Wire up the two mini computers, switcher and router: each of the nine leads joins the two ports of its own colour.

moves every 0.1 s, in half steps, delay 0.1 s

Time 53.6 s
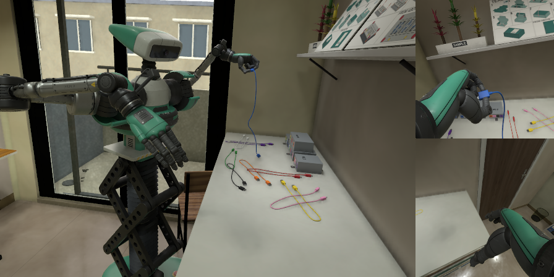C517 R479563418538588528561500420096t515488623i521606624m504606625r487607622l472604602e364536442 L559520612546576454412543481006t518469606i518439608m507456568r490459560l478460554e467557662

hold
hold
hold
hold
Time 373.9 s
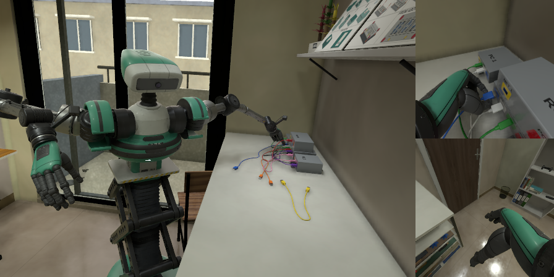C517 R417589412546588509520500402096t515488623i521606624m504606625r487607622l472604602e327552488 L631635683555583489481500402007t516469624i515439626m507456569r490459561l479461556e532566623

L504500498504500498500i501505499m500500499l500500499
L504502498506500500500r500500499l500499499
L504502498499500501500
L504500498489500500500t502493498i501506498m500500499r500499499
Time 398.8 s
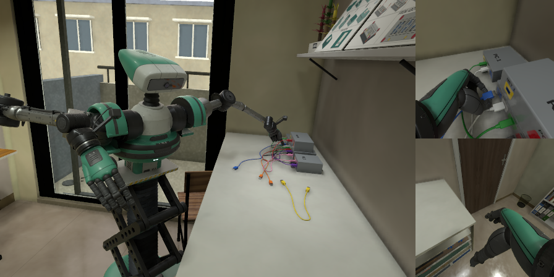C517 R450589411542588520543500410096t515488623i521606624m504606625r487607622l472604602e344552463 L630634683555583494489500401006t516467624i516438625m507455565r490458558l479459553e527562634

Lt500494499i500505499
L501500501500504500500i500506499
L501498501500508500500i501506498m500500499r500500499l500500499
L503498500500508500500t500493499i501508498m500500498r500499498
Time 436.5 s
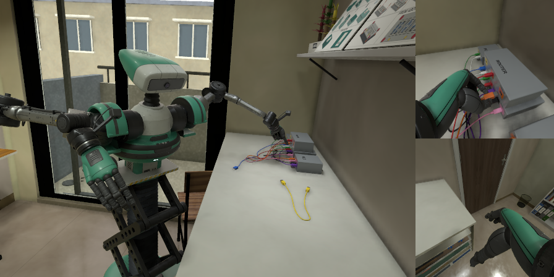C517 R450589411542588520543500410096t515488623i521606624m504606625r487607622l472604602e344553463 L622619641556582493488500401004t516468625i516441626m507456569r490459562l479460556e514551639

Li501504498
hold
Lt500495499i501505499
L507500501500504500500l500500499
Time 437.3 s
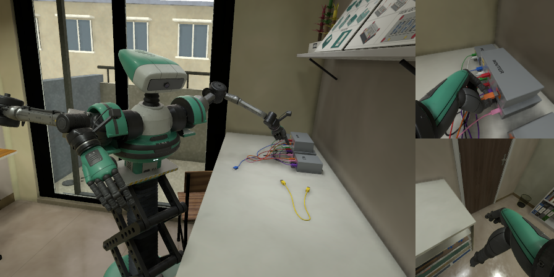C517 R450589411542588520543500410096t515488623i521606624m504606625r487607622l472604602e344553463 L624619641556582491484500401004t516468625i516442625m507456569r490459561l478460555e515552638

L504500498
L504500498503500500500
L503502500506500500500
L503502500499500501500
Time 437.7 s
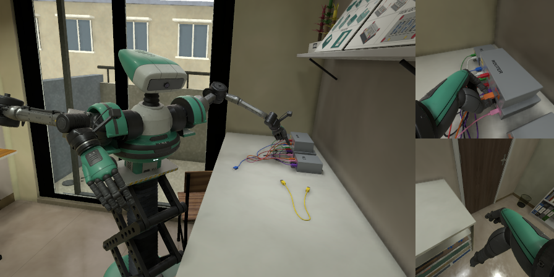C517 R450589411542588520543500410096t515488623i521606624m504606625r487607622l472604602e344553463 L625620641556583492484501401004t516468625i516442625m507456569r490459561l478460555e516552638

L503500500490500502500t500494498i500506498
L503496500489500500500t501492498i501508498m500500498r500499499l501499499
L501494499497500500500t501491497i501509497m500500497r500499498l501499498
L503496500507500498500t501492498i501508498r500499497
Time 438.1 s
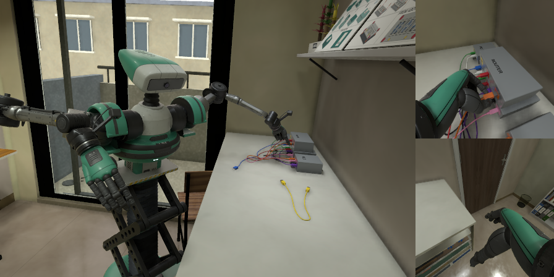C517 R450589412542588520543500410096t515488623i521606624m504606625r487607622l472604602e344553463 L625619641555583488484496401003t516467625i516442625m507456568r490458560l478460555e516552638

L503498500513500498500m500500497l500499498
L503502497t501491497i501509497m500499498r500499498l500499498
L503504497500500500500t502489497i502511496m500499498r500499498
L504504498497500500500t502488496i502513495l500500499
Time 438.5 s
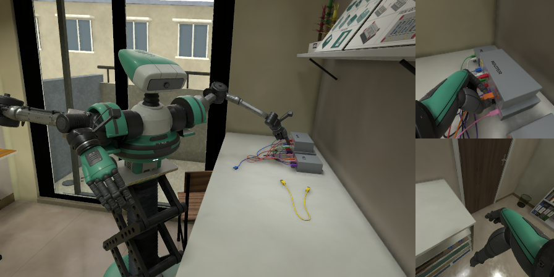C517 R450589411542588520543500410096t515488623i521606624m504606625r487607622l472604602e344553463 L625619641556583493484502401003t516467624i516442625m507455564r490457557l478458552e517552638

L503500500496500502500t502486496i503514495
L503498500497500500500t502484495i503515494
Lt502483494i503517493m500500499r500500499
hold
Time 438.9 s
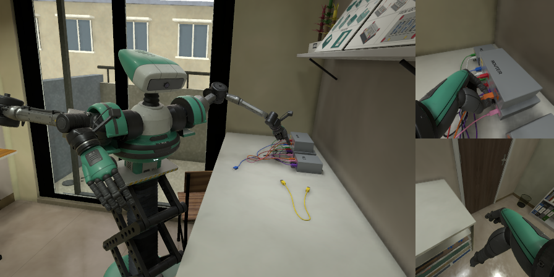C517 R450589412542588520543500410096t515488623i521606624m504606625r487607622l472604602e344553463 L625619641556583491484500401003t516466624i517442625m507455564r490457556l478458551e517552638

hold
L506502497t503475491i504524489
L508502497500498500500t504471488i505528486
L510502495500496500500t504470487i505529485
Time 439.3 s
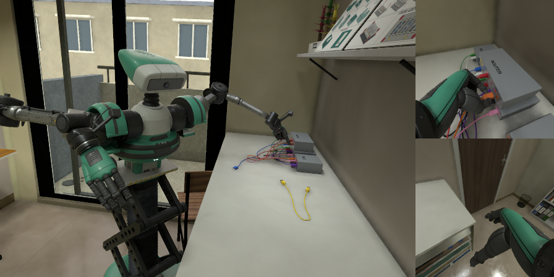C517 R450589412542588520543500410096t515488623i521606624m504606625r487607622l472604602e344553463 L626619641556583491485500401002t516466624i517443625m507455563r490457556l478458551e517553638

L510504493500494500500
L511504488500492500500t505471487i505529485
L512504487500492500500
L515504487499492499500
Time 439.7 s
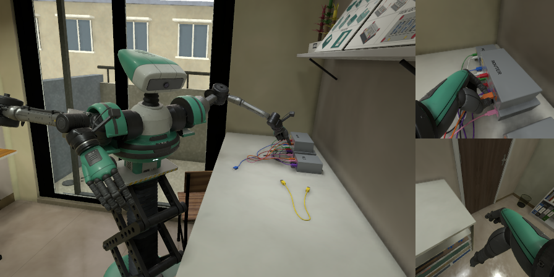C517 R450589412542588520543500410096t515488623i521606624m504606625r487607622l472604602e344553463 L626619640556583495490500400002t515465624i516442625m507455563r490457556l478458551e519554637

L518506487497494500500
L519508488499496501500
L519512488
L515510490
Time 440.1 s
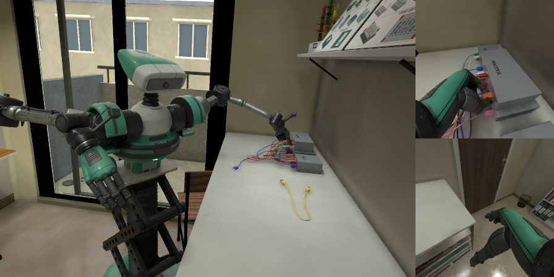C517 R450589412542588520543500410096t515488623i521606624m504606625r487607622l472604602e344553463 L628620640556583498495500400001t514464623i516441625m507455563r490457556l478458551e522556636

L517508491499502499500t504472487
hold
L517508488
hold
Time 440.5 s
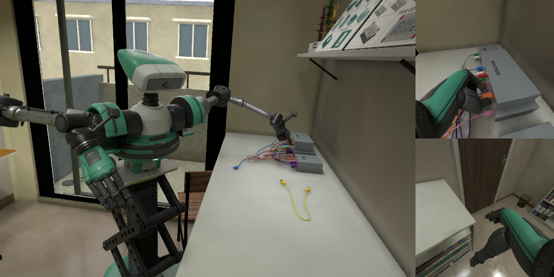C517 R450589412542588520543500410096t515488623i521606624m504606625r487607622l472604602e344553463 L628619640556583498495500400000t512463623i516440626m507455563r490457556l478458551e522556636

Lt507474488
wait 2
L507504495497506500500t504486495i503517494
L501502501497508500500t499500500i500501500
L500502503500510500500t500501500i500499500
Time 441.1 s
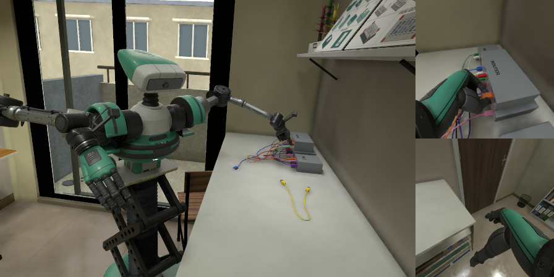C517 R450589412542588520543500410096t515488623i521606624m504606625r487607622l472604602e344553463 L628619639556583497494500400000t513463623i515440626m507455563r490457556l478458551e522556636

L501502501500512500500t500501500i500499500
L500502500500510500500t500502500i500499500e490502507
L499498501500506500500t500503500i500499500
L496486502500504500500i500498499
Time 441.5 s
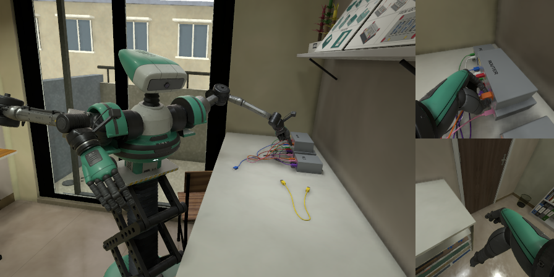C517 R450589411542588520543500410096t515488623i521606624m504606625r487607622l472604602e344552463 L628619639556583492487500401004t512465623i515437626m507455563r490457556l478458551e520555637

L490470502
L484442496502494504500t502502501m500501505r500500503l500501501
L478422491502482510500t502505501i499497500m500501504r500501504l501502505
L464426483501474514500t502506501i500497500m499501507r500502507l500501504
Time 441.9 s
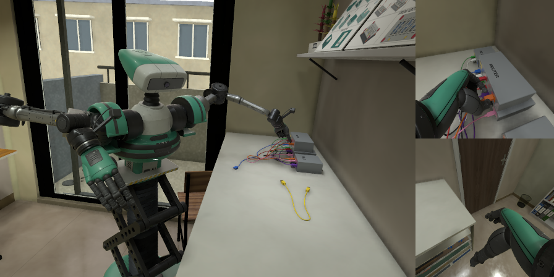C517 R450589411542588520543500410096t515488623i521606624m504606625r487607622l472604602e344552463 L626613640555583493487500401008t512468623i515435625m507456564r490457557l478459552e517553638

L452440478501472514500r500501504l500501502
L438458473499470513500t501503500m499499504r500499503l500500502
L425472469499470513500m500500502r500500502
L417482466498474511500m500500502r500500502e483490503
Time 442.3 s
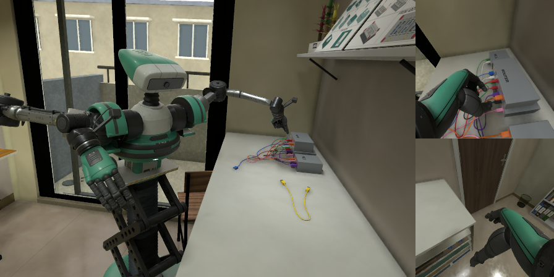C517 R450589411542588520543500410096t515488623i521606624m504606625r487607622l472604602e344552463 L616600635547588503508500400014t514474624i515432625m506456571r490459563l478460556e516549637

L421490468498478511500m500500502l501500502e480494506
L448496479499486507500m500500502r500501501
Lm500500502r500501501
Lr500501501l500500501
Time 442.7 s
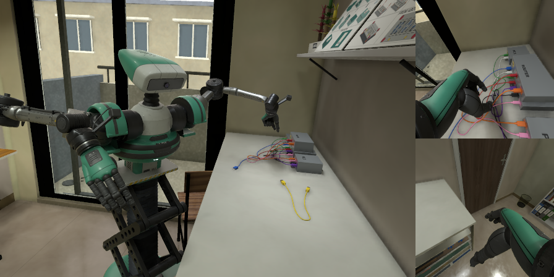C517 R450589411542588520543500410096t515488623i521606624m504606625r487607622l472604602e344552463 L601597630541591509522500402015t515474624i515432625m506457573r490459565l478460558e512547638

hold
Ll500501501
hold
L499500499
hold
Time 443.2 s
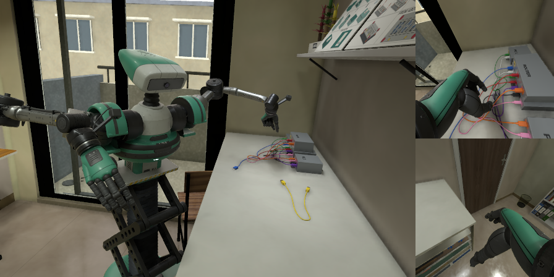C517 R450589411542588520543500410096t515488623i521606624m504606625r487607622l472604602e344552463 L600597629540591510523500403015t515474624i515432625m506457574r490460566l478461560e512547638

hold
L499500501
hold
hold
B500500496
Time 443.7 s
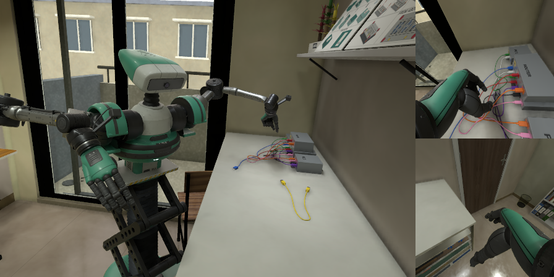C517 R450589411542588520543500410096t515488623i521606624m504606625r487607622l472604602e344552463 L600597630540591510523500403015t515474624i515432625m506457574r490460566l478461560e512547638

B500500483
B500500466
B500500450
B500500440
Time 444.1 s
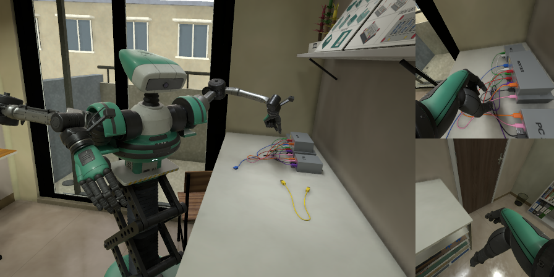C517 R444589411543588518538500408096t515488623i521606624m504606625r487607622l472604602e340552468 L604597621541591507518500402015t515474624i515432625m506457574r490460566l478461560e517547634

B500500436
B500500439
B500500446
B500500459
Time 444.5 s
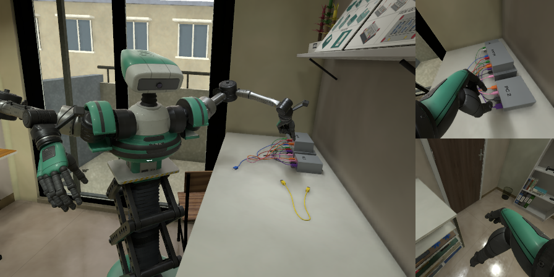C517 R419589412546588510521500402096t515488623i521606624m504606625r487607622l472604602e327552487 L615597589541591500500500400015t515474624i515432625m506457574r490460566l478461560e532547618

B500500476
hold
L500500500499500501500
hold
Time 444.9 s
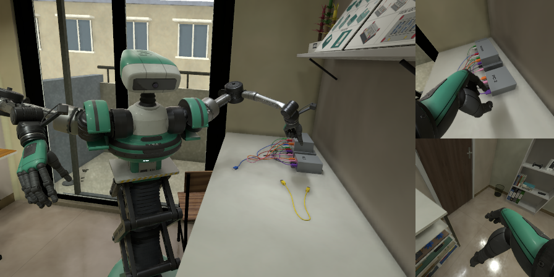C517 R408589413547588506513500401096t515488623i521606624m504606625r487607622l472604602e323552496 L618597574541591497492500400015t515474624i515432625m506457574r490460566l478461560e537547610

hold
L498500496500484500500
L497500492501468501500e531506472
L497502489501462501500e534496460
